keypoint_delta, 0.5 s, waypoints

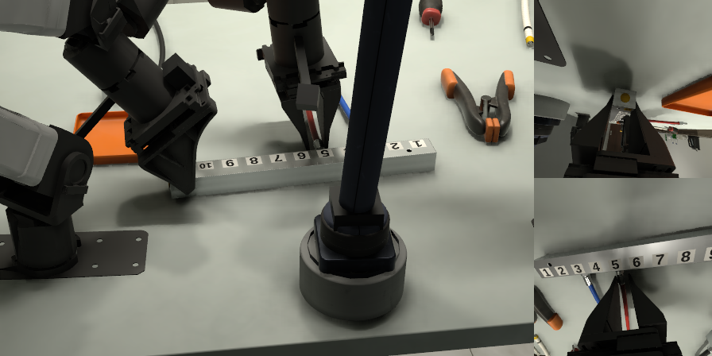R 52 556 864, 12 99 3, -97 12 -19, 18. L -97 561 801, 61 78 11, -17 -1 99, 30. Camera 578, 0 58 82, 100 1 0

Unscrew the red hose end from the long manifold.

R488503496512493502546494508 L500500500501500491498500509
